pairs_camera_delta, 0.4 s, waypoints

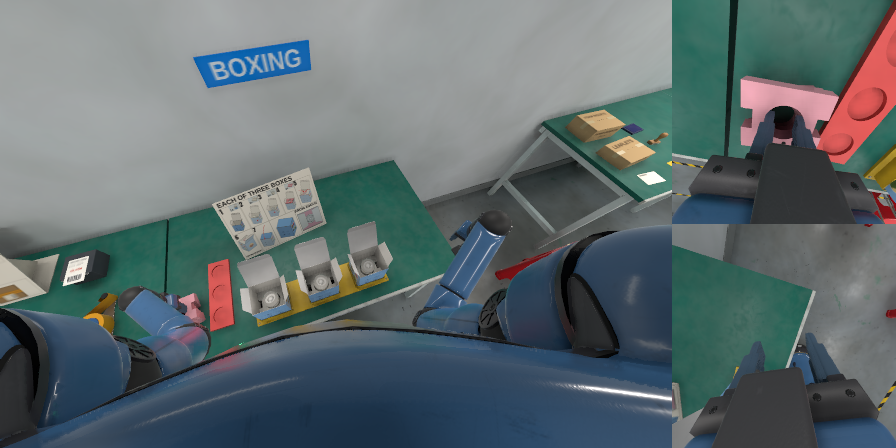R 455 68 808, 15 31 94, 73 61 -32, 60. L -608 339 872, 1 50 86, 91 -36 20, 28. Base. Camera 991, 0 -50 -87

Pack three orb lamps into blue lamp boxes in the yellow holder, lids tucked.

L: position x=+3 y=-10 z=-16 rotation rx=-0.3 ry=-0.1 rz=+0.3 grip=+7 | base forward=+0 left=+0 turn_left=+0.0
